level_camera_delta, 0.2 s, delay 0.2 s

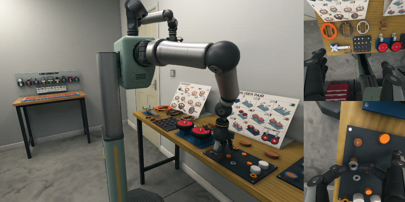R 330 468 736, 1 100 1, 71 -1 71, 16, tips 0 -19 129, 23 91 139, 0 14 131, -23 87 141. L 167 -34 1352, 0 100 0, 36 0 -93, 126, tips 0 76 145, 23 -74 147, 0 -74 147, -23 -74 147. Base. Camera 495, -1 24 97, 100 3 0

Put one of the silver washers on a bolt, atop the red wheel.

R487427531500500500485t500503499i500500500m500494497r500496502 L499500500500500500500 B500500500
